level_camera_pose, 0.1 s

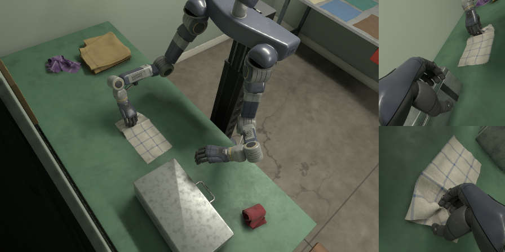R -211 1221 923, -13 98 13, 66 19 -73, 40, tips 15 21 124, 21 76 125, 5 77 125, -13 74 122, -28 75 109. L 173 1068 604, -34 94 6, 92 34 -17, 45, tips 14 -17 124, 21 -77 125, 4 -77 125, -13 -77 122, -28 -79 110. Base. Camera 2041, 8 80 59, 100 -10 0
R447805481487598513566519427040t500500500i500500500m500500500r500500500l500500500 L543767401466594506592534483045t500500500i500500500m500500500r500500500l500500500 B500500500

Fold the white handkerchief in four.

R447806481488598513566518427052t500495500i501511500m500506500r500504500l500505500
